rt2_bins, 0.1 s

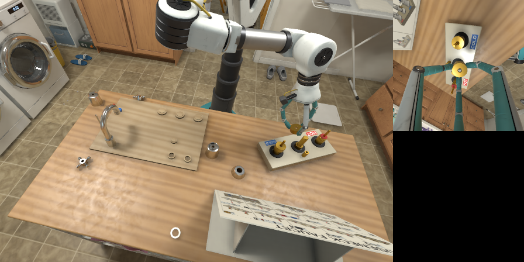R 566 -187 143, 27 13 -95, -73 67 -12, 32, tips 0 -21 198, 23 13 199, -15 11 199. Base. Camera 699 -757 698, -47 36 -81, 56 83 5

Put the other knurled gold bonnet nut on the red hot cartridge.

0 134 141 129 120 132 164 230 128 127 128 128 128 127 127 128 129 128 128 128
